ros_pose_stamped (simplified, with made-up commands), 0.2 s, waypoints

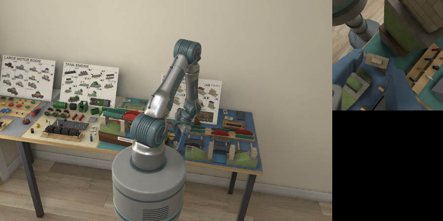R 329 -218 52, -3 34 -94, 100 5 -1, 59. Base. Camera -990 197 1102, 83 -22 -52, -23 -97 5
pose: {position: {x: 0.3286, y: -0.2181, z: 0.0524}, orientation: {x: -0.679, y: -0.713, z: -0.116, w: 0.132}}
gripper: {position: 0.0592}
base: {forward: 0.0000, left: 0.0000, turn_left: 0.000}

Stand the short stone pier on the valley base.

pose: {position: {x: 0.3269, y: -0.2180, z: 0.0495}, orientation: {x: -0.679, y: -0.713, z: -0.116, w: 0.130}}
